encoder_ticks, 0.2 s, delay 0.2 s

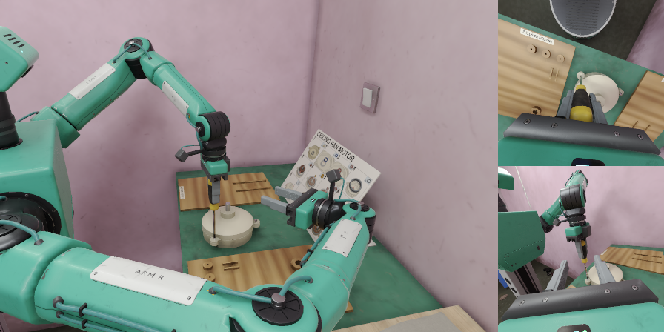R joints 89 48 -97 80 0 82 -97, 591 -163 262, -42 91 -3, 91 42 1, 50. L joints 125 16 -119 106 -60 67 69, 506 16 192, 0 1 -100, 10 99 1, 29. Torso joints 624. Base. Camera 207 -744 651, 43 80 -41, 88 -47 2
3065,2589,947,2962,2045,2982,939,50,3475,2227,692,3251,1371,2805,2829,29,624,0,0,2048

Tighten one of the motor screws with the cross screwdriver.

3066,2589,947,2962,2046,2982,940,50,3405,2257,768,3248,1310,2869,2259,19,623,0,0,2048
